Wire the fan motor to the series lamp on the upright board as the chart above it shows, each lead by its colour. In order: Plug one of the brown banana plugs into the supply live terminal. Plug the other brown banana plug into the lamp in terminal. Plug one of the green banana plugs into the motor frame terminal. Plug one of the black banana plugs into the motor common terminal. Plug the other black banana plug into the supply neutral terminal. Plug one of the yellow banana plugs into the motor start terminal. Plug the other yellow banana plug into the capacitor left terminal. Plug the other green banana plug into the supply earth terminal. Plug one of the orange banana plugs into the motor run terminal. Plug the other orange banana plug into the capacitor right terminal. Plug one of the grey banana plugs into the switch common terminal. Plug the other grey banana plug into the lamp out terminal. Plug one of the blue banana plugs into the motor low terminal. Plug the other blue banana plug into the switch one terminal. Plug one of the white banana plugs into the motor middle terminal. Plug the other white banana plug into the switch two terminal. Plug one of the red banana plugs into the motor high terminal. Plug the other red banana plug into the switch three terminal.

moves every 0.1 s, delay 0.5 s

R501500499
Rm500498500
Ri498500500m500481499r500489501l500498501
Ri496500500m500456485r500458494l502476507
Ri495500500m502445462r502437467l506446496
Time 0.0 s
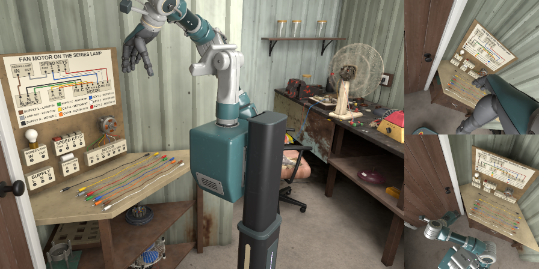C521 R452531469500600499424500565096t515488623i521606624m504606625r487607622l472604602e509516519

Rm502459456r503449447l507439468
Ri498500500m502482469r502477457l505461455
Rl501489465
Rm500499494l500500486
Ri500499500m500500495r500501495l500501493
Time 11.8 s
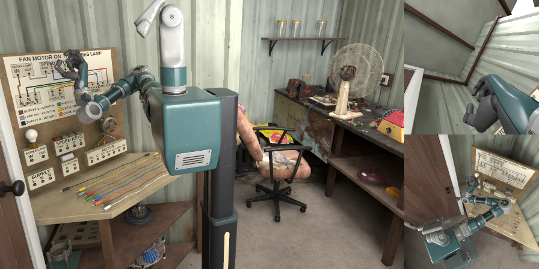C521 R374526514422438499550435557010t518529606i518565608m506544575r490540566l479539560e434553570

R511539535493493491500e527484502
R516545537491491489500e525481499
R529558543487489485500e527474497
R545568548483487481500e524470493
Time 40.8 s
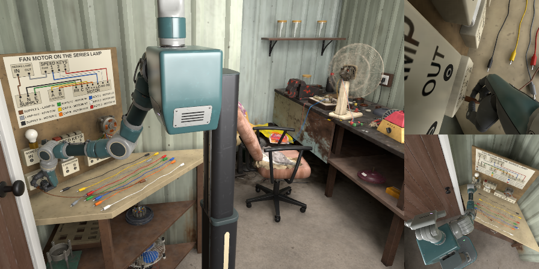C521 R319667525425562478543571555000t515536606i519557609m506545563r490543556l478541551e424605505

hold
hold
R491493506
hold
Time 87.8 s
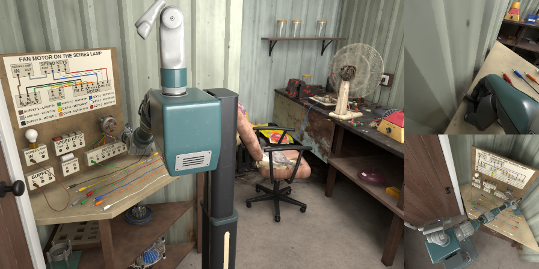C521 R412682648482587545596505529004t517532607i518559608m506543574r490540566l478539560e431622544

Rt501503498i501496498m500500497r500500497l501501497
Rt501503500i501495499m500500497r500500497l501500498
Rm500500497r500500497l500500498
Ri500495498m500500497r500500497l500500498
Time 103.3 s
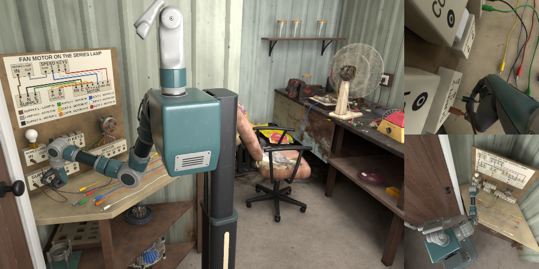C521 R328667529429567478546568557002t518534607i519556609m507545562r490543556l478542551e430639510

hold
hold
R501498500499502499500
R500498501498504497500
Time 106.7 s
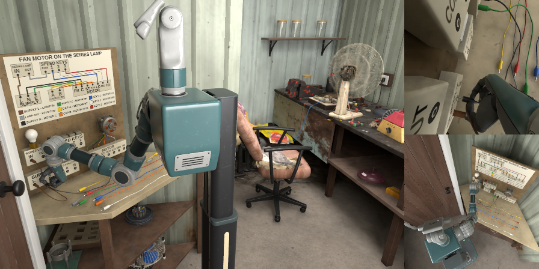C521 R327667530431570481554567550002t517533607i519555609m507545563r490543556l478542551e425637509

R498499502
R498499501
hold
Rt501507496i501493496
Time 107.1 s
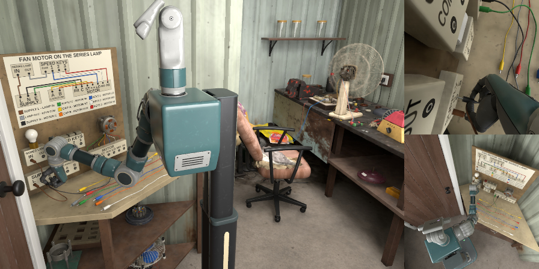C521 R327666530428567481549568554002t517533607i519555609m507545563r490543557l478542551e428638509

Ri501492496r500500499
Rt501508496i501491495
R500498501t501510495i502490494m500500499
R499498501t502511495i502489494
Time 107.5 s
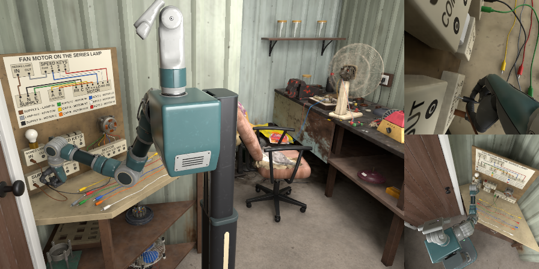C521 R326666531428567481549568554002t517534607i519555609m507545563r490543557l478542551e428638509

R498498502
hold
R500499501
hold
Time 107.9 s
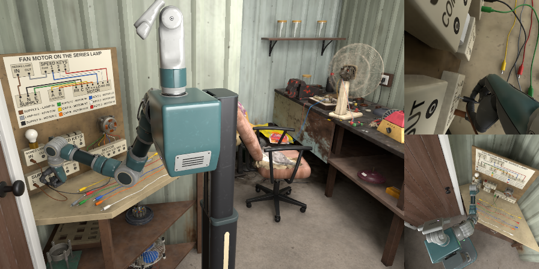C521 R326666531428567481549568554001t517534607i518555609m507545563r490543556l478542551e427638509

hold
hold
hold
R500500500t504517491i504483489m500500501r500500501
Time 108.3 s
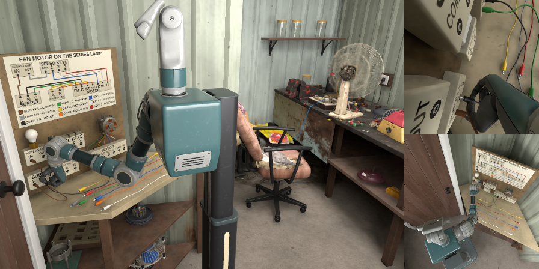C521 R326666531428567481549568554001t516534606i519555609m507545562r490543556l478542551e427638509

R498500501t505525484i506476481
R496500502t505527482i506475479
R495499503r500500499
R494497504
R494496503m500500499
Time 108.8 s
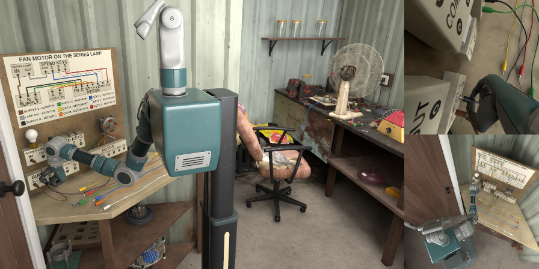C521 R326666531428566481549568554001t516534606i519555609m507545563r490543556l478542551e427638509

R494497503
R495497503
R495496503
Ri506475479
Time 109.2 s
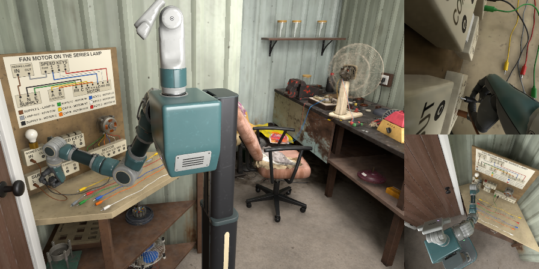C521 R324666532428567481549568554000t513536605i519555609m507545563r490543557l478542551e426637509

R498498500
hold
Rt514525484
hold
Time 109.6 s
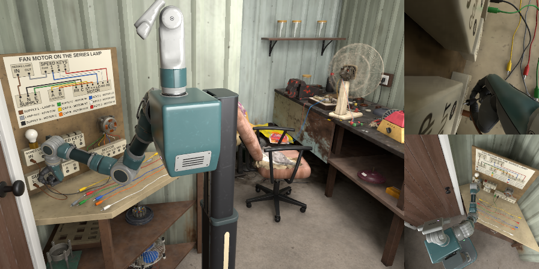C521 R322666533428566481549568554000t508537604i519554608m507545562r490543556l478542551e424636510

R501499500t512518489i504483486m500500503r500499502l500499501
R502500499t511505498i500498496m500499506r500498506l500499503
Rt509495503i498510500m500497509l501497506
R502499499t509493503i498511499m500499505r500499507l501498507
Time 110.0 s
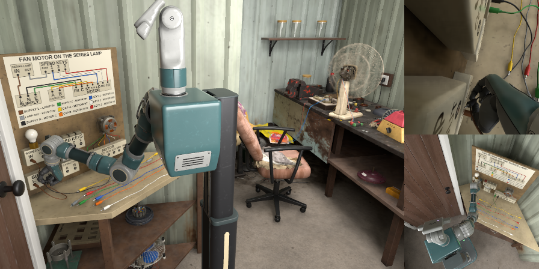C521 R321665533428566481549568554000t506538604i519553608m507545562r490543556l478542551e423635510

Rt510492503i499510500m500500503
Rt510495500m500500502r500500502
Rt505499499i500501500m500501504r500500501
Rt501501499i500498500
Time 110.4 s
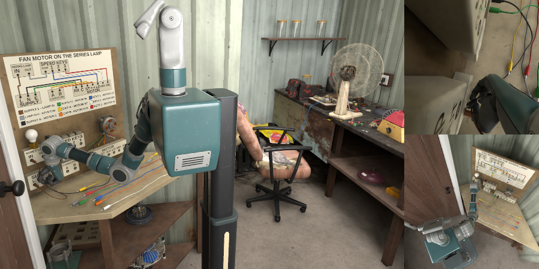C521 R321666533428566481549568554000t506537604i519554608m507544567r490541560l478540553e423635510

R502499499501499500500e501499505
R505501498501497500500
R508502497500496500500
R509502496500495500500
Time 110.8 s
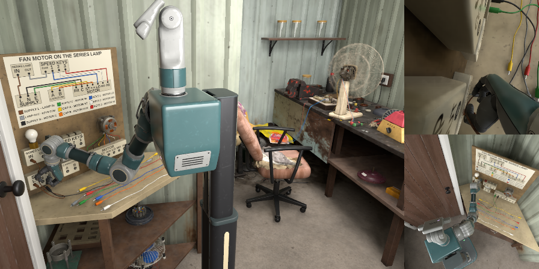C521 R321666533428567481549568554010t519529607i518566608m507543572r490541565l479539559e423635510

R508502496501496500500
R505501498
R502500499500499500500
hold
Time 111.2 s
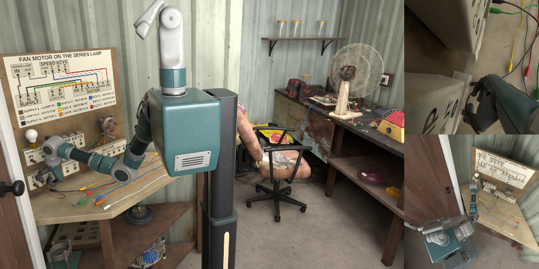C521 R322666533428567480547568556008t518530606i518564608m507544574r490540566l479539559e424636511

hold
hold
Ri500499500
Rt500504500i501495500
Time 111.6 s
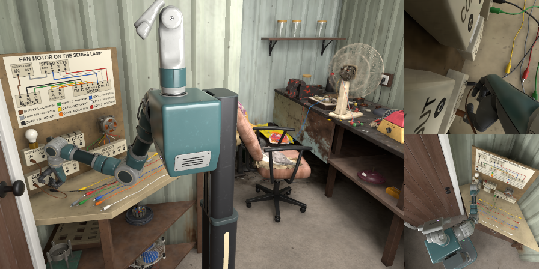C521 R325667531429567477545567559008t518530606i518563608m507544574r490540566l479539559e427637511

hold
Rt500504500i501495500
Ri500495500
Rt499502500i500495500
Rt499502500i500495500
Rt500502500i501495500
Rt500503500i501495499
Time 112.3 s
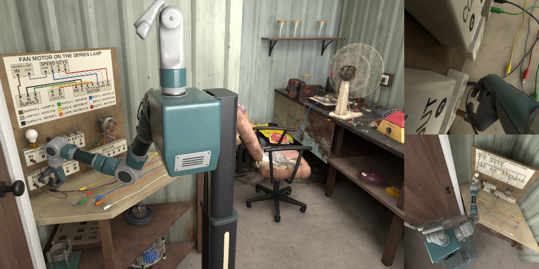C521 R325667531430567476545568559004t518533606i518560608m507544574r490540566l479539559e427637512

Rt500503500i501495499
Rt500504500
Rt500505500i500497499
Rt500505499
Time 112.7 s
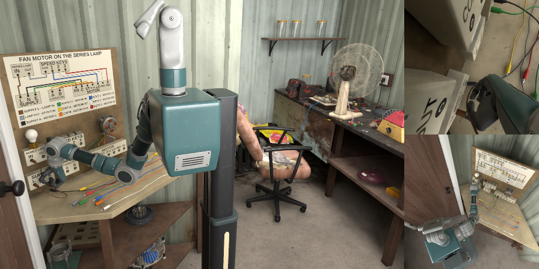C521 R325667531430567476545568559000t517536606i519553608m507544574r490540566l479539559e427637512

Rt500506499
Rt501506499
Rt501506499
Rt501507498
Rt501504497i501496497m500500499
Rt502508494i502492494m500500497r500500498l500501498
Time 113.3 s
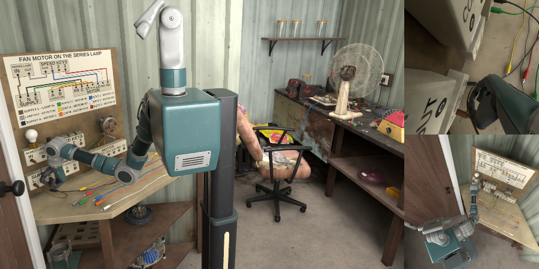C521 R325667531430567476545568559000t517540608i519550609m507544574r490540566l479539559e427637512

Rt502511492i502489492r500500497l501500497
Rt503513491i503488491m500500497r500500497l501500497
Rt502513492m500500497r500500497l501501497
Rm500500497r500500497l501500498
Rm500500497r500500497l500500498
Rm500500497r500500497l500500498
Rm500500497l500500498
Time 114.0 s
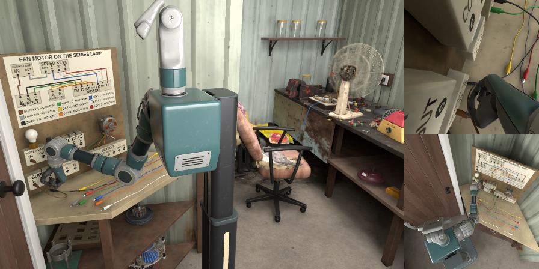C521 R325667531430567476545568559000t517541607i519551608m507544572r490540564l479539558e427637512

Rm500500497r500501497l500501498
Rm500500497
Rm500500497l500501499
Rm500501498r499501499l500501499
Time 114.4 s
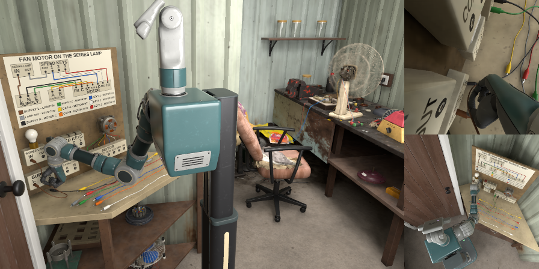C521 R325667531430567476545568559000t517542607i519551608m507544569r490540560l479539554e427637512

hold
Rr500502499l500501499
hold
hold
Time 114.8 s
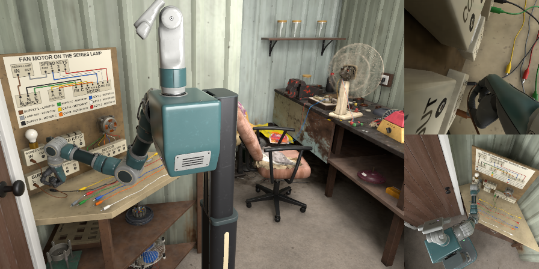C521 R325667531430567476545568559000t517542607i519551608m507544565r490541557l479540552e427637512

hold
hold
Rr499500500
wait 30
R513491498
R525483496501500500500
R537482488504498499500
R542486483508496497500i503488492
R534496492514493494500t502506495i502494495m500500502r500499502l500499501e524505512
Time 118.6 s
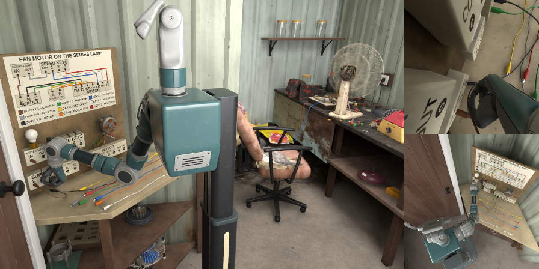C521 R325667531430567476545568559000t517542607i519551608m507545563r490543556l478542550e427637512

R521506505520490491500t501495498i500506498m499499504r500499504l501499503
R512512514523489490500t500487500i498514500m499499510r501497507l501498507
R509513515523489490500t500486502i496515501r500498508l501499505
R506512513523488491500m500500506
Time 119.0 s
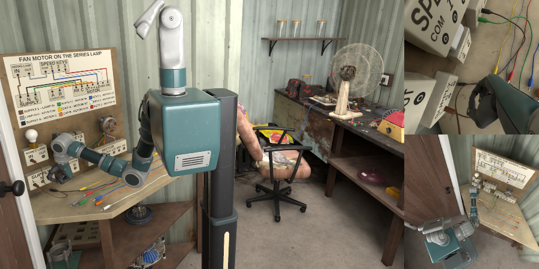C521 R336661528431569478544564562000t517542607i519551608m507545563r490543556l478542550e434640511

R503510510522488491500t500496500m500500503r500500502l500500502
R499508507521490491500r500500501
R496507505519491492500t500501499i499499500l500500502
R495507504514493494500
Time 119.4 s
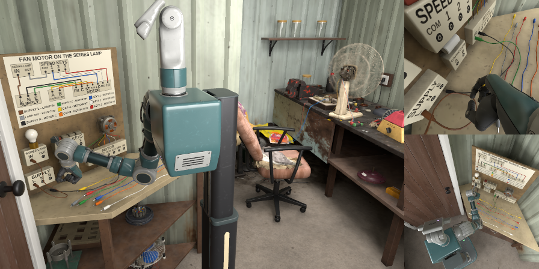C521 R346665533444583494539533586007t517531607i519563608m506544572r490540563l479540556e442640520

R496507504510495496500
R498503502
R500500500
R501499499500500500500
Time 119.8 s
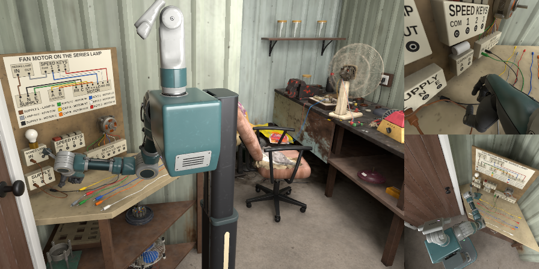C521 R346669537454588511528503596013t517528607i518566608m506544574r490540565l478540558e442638525

hold
R501499499500500501500
R501495497500498504500e504498506
R501490495499496508500t500497500i500503500
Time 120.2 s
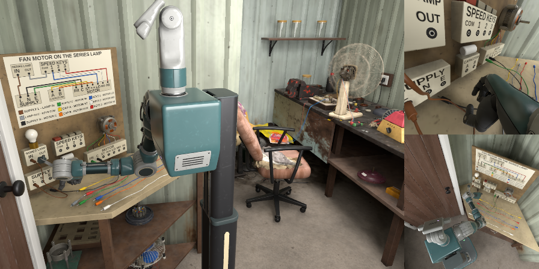C521 R344671539458589519522489597011t517528606i517566608m506544574r490540566l478540559e440637526

R500484494499494512500t500496500i500504500
R499481493499493514500
R498481492499492515500
R496481491499492516500
R494481491499492517500
R493482491498492516500e513497510
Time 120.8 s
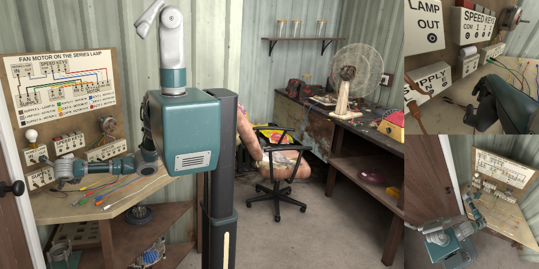C521 R344669537450585516518492598013t517527606i517567608m506544574r490540566l478540559e444637529

R492483492498492516500e511497510
R490484492499492516500e509498506
R489486492499493515500e506498504
R489488492499493513500
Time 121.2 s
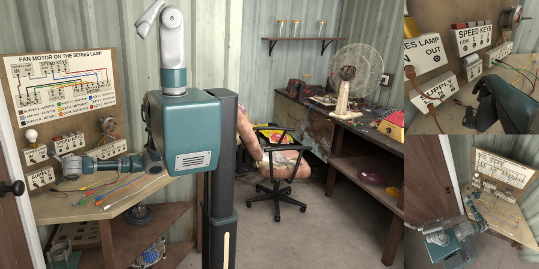C521 R342661534433574509509496599017t517525606i517570608m506544574r490540566l478540559e449637532

R491491494499494510500
R494494496499496507500
R498497498500498504500
hold
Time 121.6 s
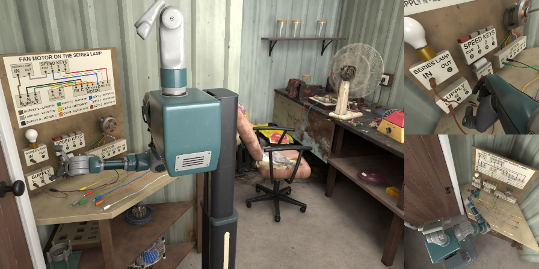C521 R337653530417556499498499600017t517525606i517570608m506544574r490540566l478540559e454636535

R501499499
hold
hold
hold
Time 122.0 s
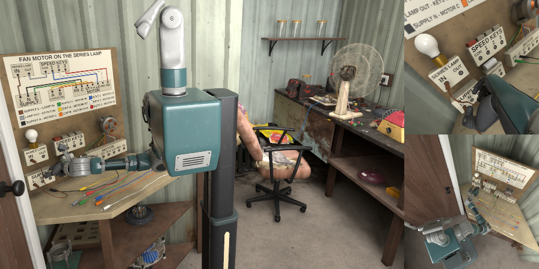C521 R332649527410542490489500599017t517525606i517570608m506544574r490540566l478540559e455636535

R498500499
R494502499
R489504498500501501500
R486506498
R487506498
R489505498
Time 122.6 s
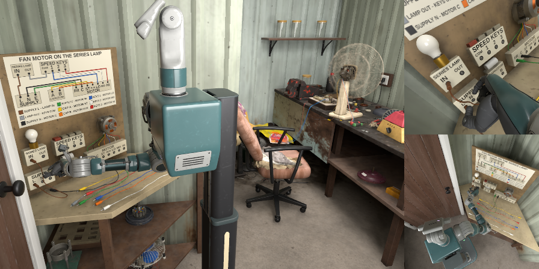C521 R332649527409541490489500599017t517525606i517570608m506544574r490540566l478540559e455636535

R492503499e490499499
R494502499
hold
hold
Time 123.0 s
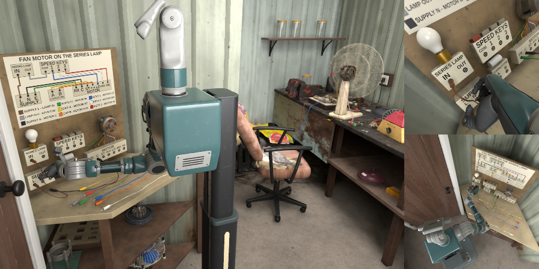C521 R326651527409540491490500599017t517525606i517570608m506544574r490540566l478540559e451637532

Rt500503500i500497500
Rt500505500i500495500
Ri500495500
Ri500495500
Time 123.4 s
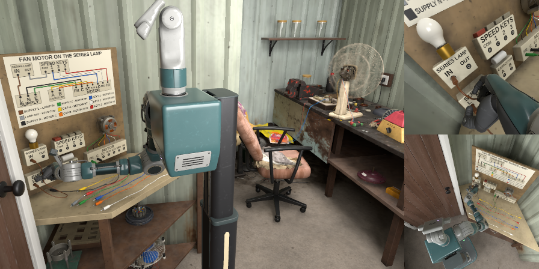C521 R322653526409540491490500599017t517525606i517570608m506544574r490540566l478540559e447637531

Ri501495500
Rt500501500i501495500
Rt500502500i501494500
Rt500503500i500495500
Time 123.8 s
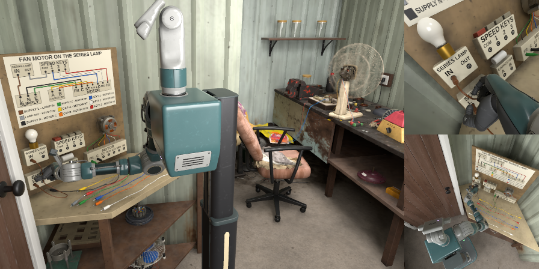C521 R322653526409540491490500599012t517528606i517566608m506544574r490540566l478540559e447637531

Rt500504500i500494500
Rt500504500i500494500
Rt500504500i501494499
Rt500503500i501494499
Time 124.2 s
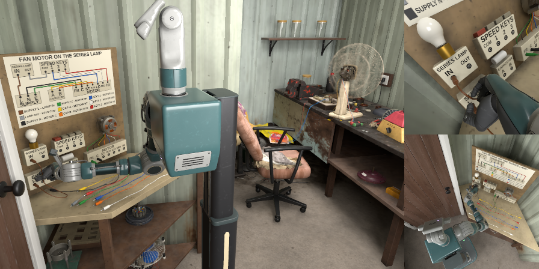C521 R322653526409541491490500599006t517531607i518560608m506544574r490540566l478540559e447637531

Rt500503500i501495499
Rt500503500i500496499
Rt500504500i500497499
R504500495500497499500t500505499
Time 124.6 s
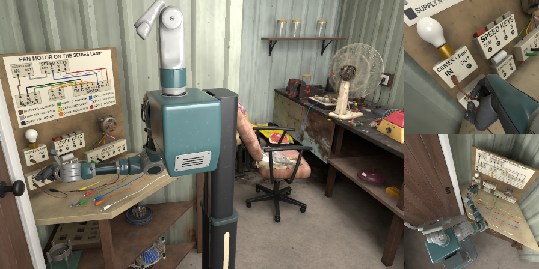C521 R322653526409541491490500599000t517535607i519554609m506544574r490540566l478540559e447637531

R507502489501495498500t500506499
R510503483501492498500t500506499
R511505479501490497500t501506499
R511507478501489496500t501506499e508493513
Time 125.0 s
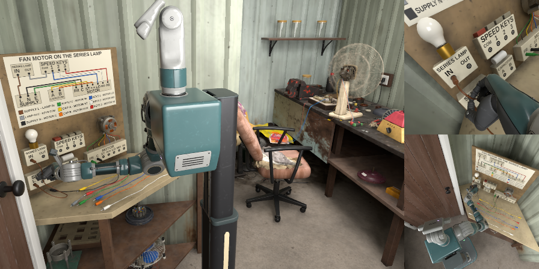C521 R322653526409541491490500599000t517537607i519549608m506544574r490540566l478540559e447637531

R510508478501488496500t501507498e505492514
R509509479501488497500t501504497i501496497m500500499e504493513
R508509478501488497500t501505496i501494496m500500497r500501498l501500498e503494511
R506509479501489496500r500500497
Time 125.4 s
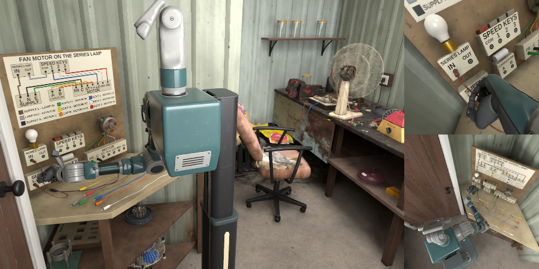C521 R325654521411543483481499598000t517540608i519550609m506544574r490540566l478540559e449637532

R505509482501490497500m500500497r500500497l501500497
R503507486501492498500m500500497r500500497
R503506490501494498500m500500497r500500497l500500498
Rm500500497l500500498
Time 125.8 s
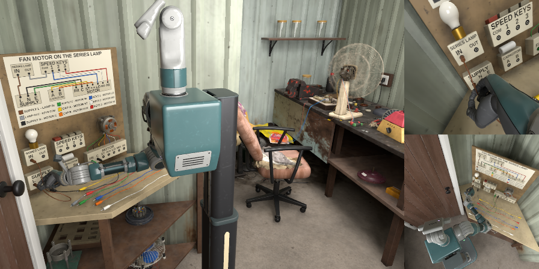C521 R329658511418548469464499593000t517541608i519551609m506544574r490540566l478540559e452634537

R501500498500499500500m500500497r500501498l500501498
R501499499
hold
Rr500501499
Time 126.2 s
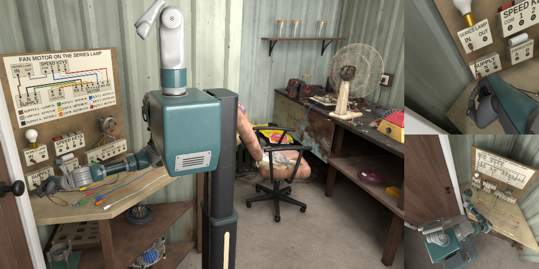C521 R331662504425552459452500588000t517541608i519551609m506544570r490540562l479540556e452632540

hold
hold
hold
hold
hold
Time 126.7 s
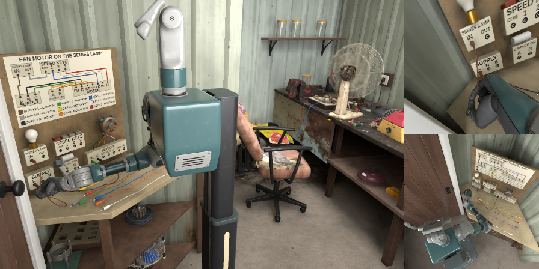C521 R331663503426553458450500587000t517541608i519551609m506544567r490541559l479541554e452632540

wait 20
Rt501504498i501497497
Rt500494502i499507501m500500502r500500502l500500502
Rt498480502i497522502m500501504l500500503
Rt497475502i496528502m500501505r500499506l500498505
Rt499480501
Rt500489500m500499504r500499503
Rr500500502l500500501
Rt500498499
R502498500
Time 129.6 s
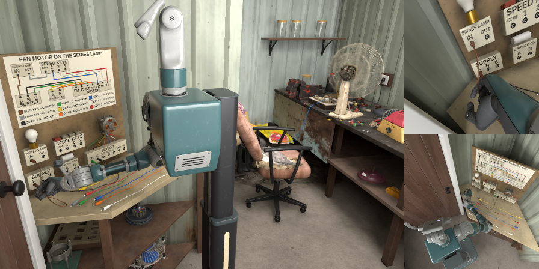C521 R331663503426553458450500587011t516529610i517564610m506544569r490541561l478541556e452632540

R504496503
R506494506501500499500
R508492508501501497500
R510490509502502496500
R511489509503502496500e500488515
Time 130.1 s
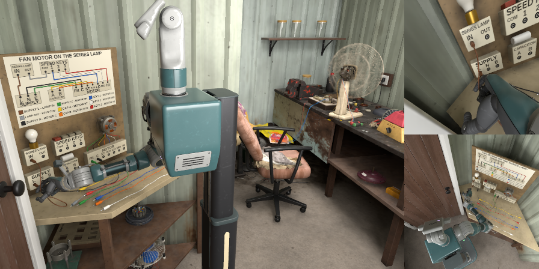C521 R331663503426553458450500587034t515513610i515580610m506544574r490540566l478539559e452632540

R511489508502502495500e499487514
R509490507502502495500e499489511
R508491506502502496500e499492509
R507493504502502497500e499494507
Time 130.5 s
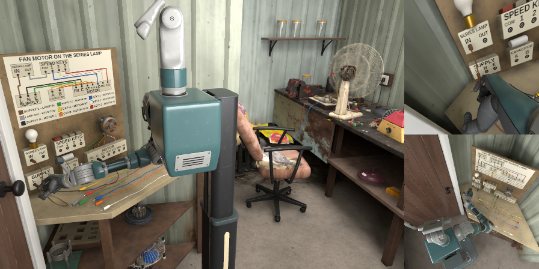C521 R333661505427555459451500587034t515513609i515580610m506544574r490540566l478539559e453630543

R505495502502501498500
hold
hold
R502500497501499498500t500499502i500502502
